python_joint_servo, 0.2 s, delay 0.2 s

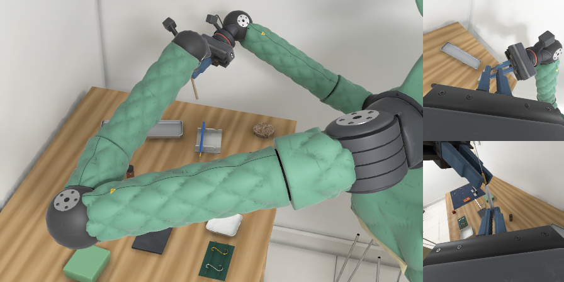R joints 40 14 -33 97 -87 76 -51, 754 119 1129, -18 93 -33, 98 20 1, 7. L joints 62 57 -61 128 52 -57 55, 740 150 1191, 65 -47 -61, -39 -88 26, 14. Torso joints 808. Camera -389 1003 2053, 60 -50 -63, -63 -78 3
right.servo_j([0.693, 0.239, -0.583, 1.693, -1.512, 1.334, -0.885])
right.gripper.move(0.007)
left.servo_j([1.080, 0.988, -1.073, 2.231, 0.900, -1.003, 0.961])
left.gripper.move(0.014)
torso.move(0.808)

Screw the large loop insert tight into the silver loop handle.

right.servo_j([0.693, 0.239, -0.584, 1.695, -1.513, 1.334, -0.883])
right.gripper.move(0.000)
left.servo_j([1.230, 0.913, -1.118, 2.091, 1.335, -1.284, 0.773])
